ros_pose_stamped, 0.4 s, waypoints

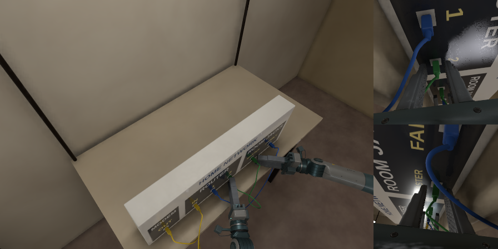R 797 -108 50, 77 64 0, 0 0 -100, 34. L 809 70 49, 77 -64 0, 0 0 100, 34. Base. Camera 614 504 997, 47 -42 -78, -67 -74 0
right_pose: {position: {x: 0.7975, y: -0.1081, z: 0.0503}, orientation: {x: -0.640, y: 0.302, z: -0.301, w: 0.639}}
right_gripper: {position: 0.0339}
left_pose: {position: {x: 0.8091, y: 0.0700, z: 0.0492}, orientation: {x: 0.642, y: 0.300, z: 0.297, w: 0.640}}
left_gripper: {position: 0.0339}
base: {forward: 0.0000, left: 0.0000, turn_left: 0.000}

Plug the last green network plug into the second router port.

right_pose: {position: {x: 0.7486, y: -0.1287, z: 0.0582}, orientation: {x: -0.635, y: 0.297, z: -0.299, w: 0.648}}
left_pose: {position: {x: 0.7615, y: 0.0938, z: 0.0577}, orientation: {x: 0.635, y: 0.297, z: 0.298, w: 0.648}}
base: {forward: 0.0001, left: 0.0000, turn_left: 0.000}
